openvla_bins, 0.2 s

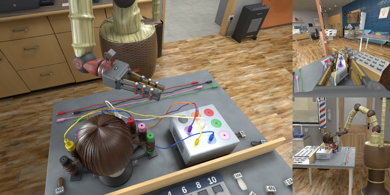R 34 -23 560, 91 38 -19, -41 68 -61, 22. Base. Camera 674, -2 -68 -74

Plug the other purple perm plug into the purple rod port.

84 121 121 138 88 123 42 128 128 128
